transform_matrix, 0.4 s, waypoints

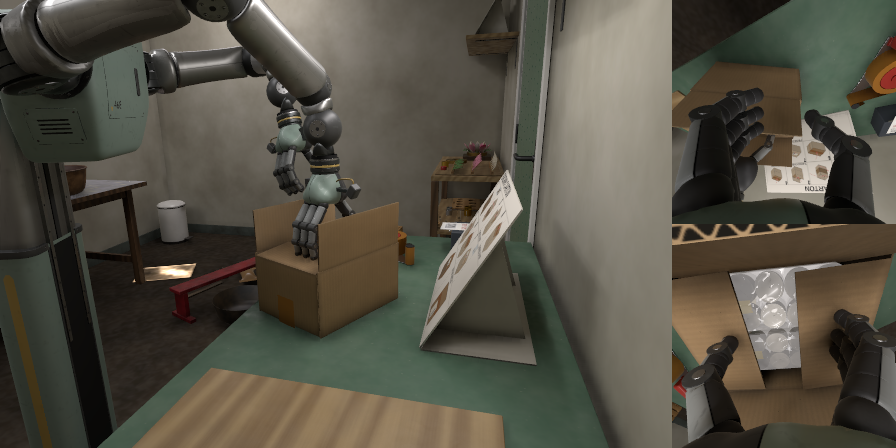R 555 -138 151, 2 -3 -100, -76 -66 0, 109, tips 0 -65 144, 23 63 147, 0 63 147, -23 64 146. L 507 53 240, 19 -24 -95, 75 66 -2, 48, tips 0 34 145, 23 -31 146, 0 -32 146, -23 -32 146. Base. Camera 521 -1015 427, 5 96 -26, 100 -6 -3
right matrix: 0.655 -0.756 0.021 0.555 -0.755 -0.655 -0.027 -0.138 0.034 0.002 -0.999 0.151; gripper: 0.109; thumb: 0.000 -0.065 0.144; index: 0.023 0.063 0.147; middle: 0.000 0.063 0.147; ring: -0.023 0.064 0.146
left matrix: -0.635 0.749 0.188 0.507 0.709 0.662 -0.243 0.053 -0.306 -0.021 -0.952 0.240; gripper: 0.048; thumb: 0.000 0.034 0.145; index: 0.023 -0.031 0.146; middle: 0.000 -0.032 0.146; ring: -0.023 -0.032 0.146
base: 0.000 0.000 0.000

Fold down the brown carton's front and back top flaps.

right matrix: 0.653 -0.757 0.027 0.556 -0.756 -0.654 -0.023 -0.139 0.035 -0.005 -0.999 0.147; gripper: 0.108; thumb: 0.000 -0.065 0.145; middle: 0.000 0.060 0.147; ring: -0.023 0.054 0.148
left matrix: -0.629 0.746 0.218 0.463 0.704 0.665 -0.247 -0.025 -0.330 -0.002 -0.944 0.215; index: 0.023 -0.032 0.146; middle: 0.000 -0.031 0.146
